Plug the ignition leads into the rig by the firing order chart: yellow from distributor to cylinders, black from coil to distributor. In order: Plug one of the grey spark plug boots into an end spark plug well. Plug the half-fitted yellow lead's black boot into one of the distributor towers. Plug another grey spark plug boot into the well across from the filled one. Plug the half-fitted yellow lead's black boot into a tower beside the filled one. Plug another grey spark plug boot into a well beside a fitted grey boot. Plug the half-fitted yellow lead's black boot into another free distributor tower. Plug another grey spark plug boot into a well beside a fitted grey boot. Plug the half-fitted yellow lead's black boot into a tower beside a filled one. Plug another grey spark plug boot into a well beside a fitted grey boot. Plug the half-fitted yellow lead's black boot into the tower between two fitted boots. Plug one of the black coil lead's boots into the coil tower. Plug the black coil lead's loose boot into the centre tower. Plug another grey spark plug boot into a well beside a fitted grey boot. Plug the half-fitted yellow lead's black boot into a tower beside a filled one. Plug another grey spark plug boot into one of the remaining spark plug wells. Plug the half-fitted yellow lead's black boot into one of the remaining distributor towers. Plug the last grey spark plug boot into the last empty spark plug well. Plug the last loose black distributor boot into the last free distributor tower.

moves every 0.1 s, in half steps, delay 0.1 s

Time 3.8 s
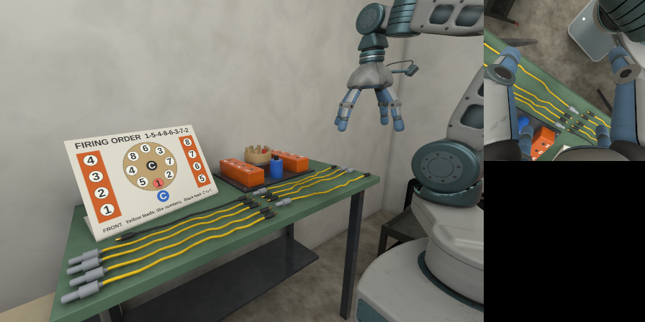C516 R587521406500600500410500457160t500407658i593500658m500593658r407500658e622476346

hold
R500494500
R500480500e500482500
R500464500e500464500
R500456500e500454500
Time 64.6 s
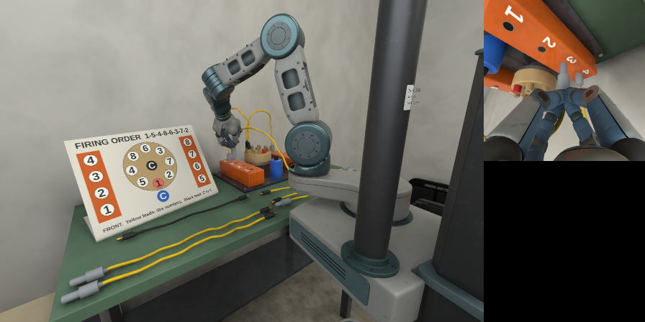C516 R488545479513578562437458566000t500494659i510500659m500512659r486500658e527466400

R503504517t500533475i455500460m500456462r542500465
R501500503t500529479i460500468m500461470r537500472
Rt500524485i467500477m500469479r529500481
Rt500521487i470500481m500472482r526500484
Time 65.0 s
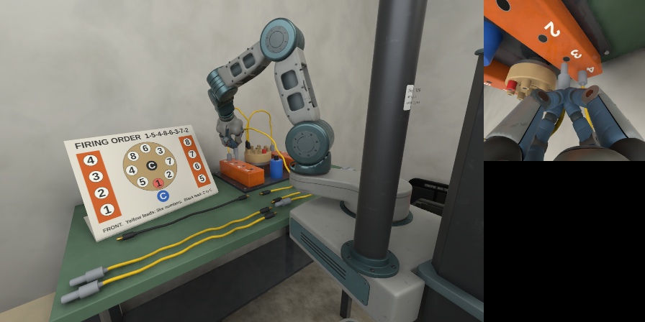C516 R489547484512578561435460565000t500494659i510500659m500512659r486500658e527466404

Ri470500480r526500483
hold
hold
R499508502502500505500
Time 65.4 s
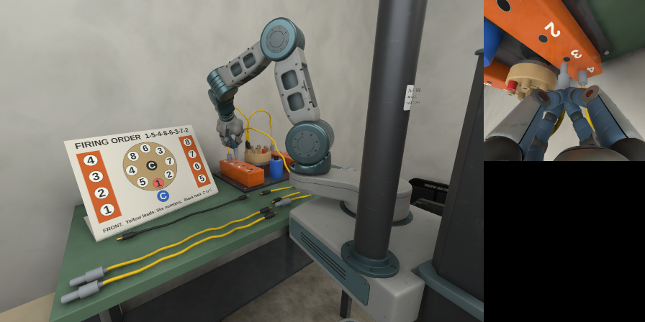C516 R489547484512578561435460565000t500494659i511500660m500512659r486500658e527466404

R499516502505500509500
R502512501503500508500t500523485i467500477m500469479r529500481
Rt500526482i463500472m500465474r533500476
Rt500521486i470500479m500471481r526500483
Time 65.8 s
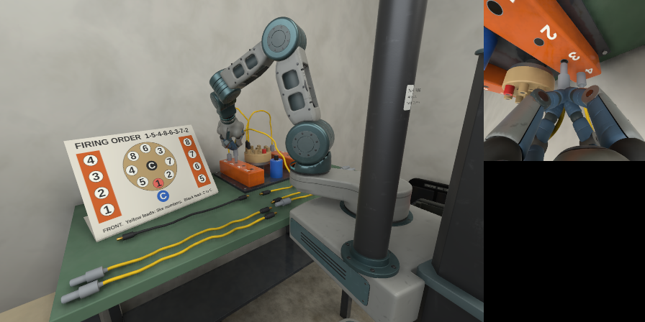C516 R489549485509577563437456564000t500494659i511500660m500512659r486500658e528466403

R500500500t500521487i470500480
hold
R500504500
R500512500501500498500
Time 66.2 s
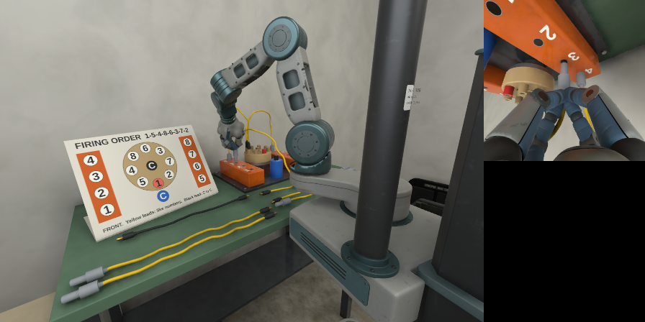C516 R489549485508578562437455564000t500494659i511500660m500512659r486500658e529466403

R500518500
R500520500
R500520500
R500518500
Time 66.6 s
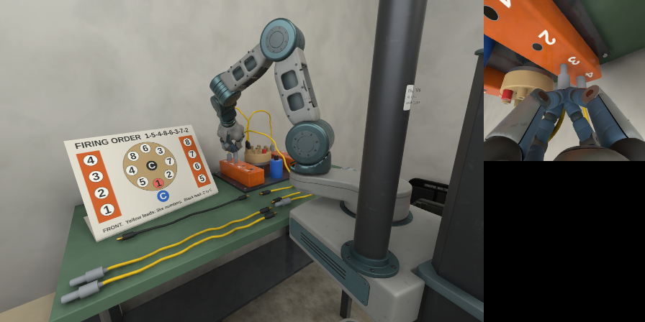C516 R489552485509577563437456564000t500494659i511500660m500512659r486500658e527466404

R501520498t500523485i467500477m500469479r529500481
R501524498t500526482i463500472m500465474r533500476
R499526502t500529479i459500467m500460469r537500471
R501528498t500532476i455500462m500457464r541500467
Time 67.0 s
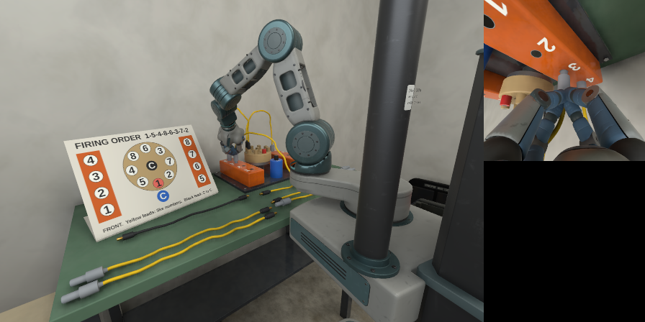C516 R489555485509577563437455563000t500495659i511500660m500512659r486500658e526467405

R500536500t500534473i452500456m500453458r545500461
R500542500t500536470i449500450m500451453r548500456
R499536502
R500528500t500535472i450500453m500452455r546500458
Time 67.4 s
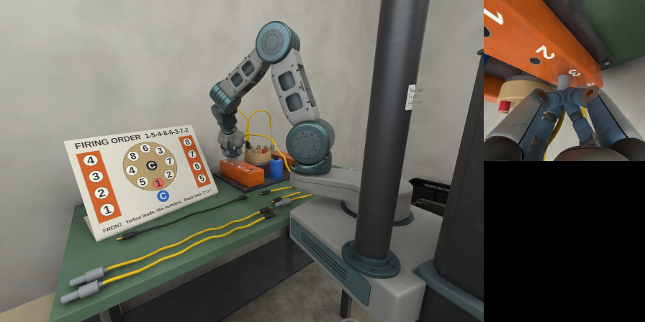C516 R489558484509576564437454563000t500496658i511500659m500511659r487500658e524467406

Rt500532476i454500459m500456462r543500464
Rt500528479i458500465m500459467r539500470
Rt500525483i462500471m500464473r534500475
R499524502t500523485i465500474m500466476r532500478
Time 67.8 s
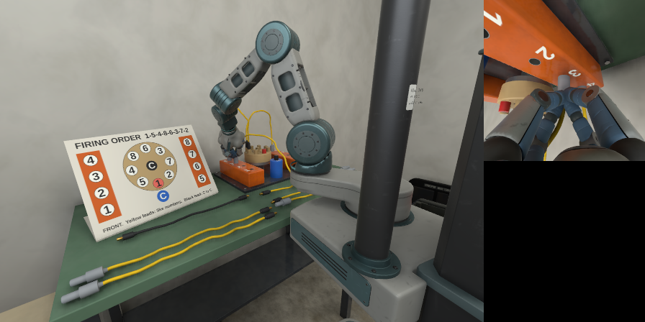C516 R489558484509576565438453563000t500496658i511500660m500511659r486500658e524468406

R500514500498500499500t500514490i474500482m500475484r524500485
R500502500500500500500t500497496i493500492m500494493r507500494
R500500500t500485499i508500497m500507498r495500499
Rt500484500i509500499m500509499r493500500
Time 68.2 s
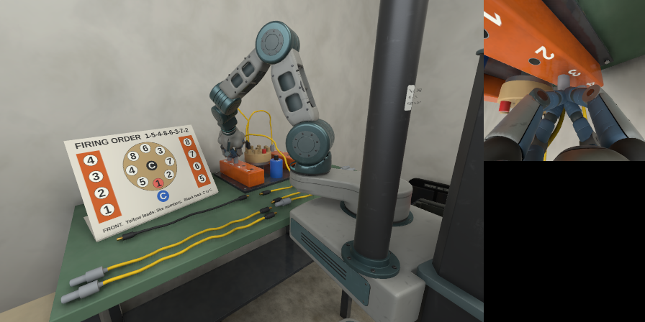C516 R489558484509575565438453562000t500494658i512500659m500512658r486500658e524467405

Rt500488502m500509500r493500501
R498496499t500495501m500507500r495500501
R499482488i502500500m500502500
R497468472r497500500
